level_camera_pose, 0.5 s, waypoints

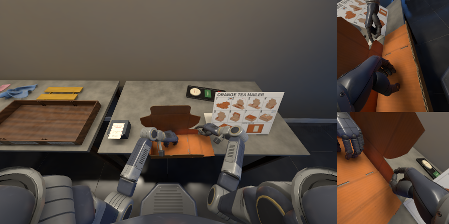R 230 687 346, -21 98 -1, -49 -10 86, 0, tips 33 78 94, 29 110 122, 5 40 64, -10 38 58, -22 38 55. L 16 708 290, 0 100 1, -93 0 -37, 32, tips 15 -23 124, 21 -69 125, 4 -70 125, -12 -71 121, -28 -72 109. Base. Head 0 52. Camera 1526, 0 78 62, 100 0 0
R558672337479598499451490586000t500500500i500500500m500500500r500500500l500500500 L504677323500600501407500463032t500500500i500500500m500500500r500500500l500500500 B500500500 E500500

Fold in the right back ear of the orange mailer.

R553671323488599502437491577000 L504679322500600500407500463030t499496500m500499501r500499500
